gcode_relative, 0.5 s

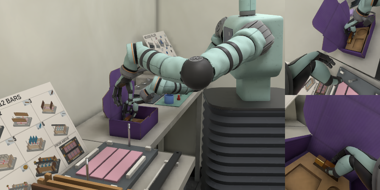R 509 -31 844, 24 23 -94, 94 -30 17, 6, tips 13 26 104, 13 52 105, 5 38 53. L 495 188 982, -9 16 -98, -75 64 17, 38, tips 13 -14 105, 18 -64 106, 3 -65 106. Base. Camera 359 1363 1335, 6 -96 -26, -100 -6 -1

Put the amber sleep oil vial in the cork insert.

T1 G91 G1 X-2.1 Y1.6 Z-7.8 A-1.4 B-2.7 C0.5 S0.0
T2 G91 G1 X0.0 Y0.0 Z0.0 A0.0 B0.0 C0.0 S38.9
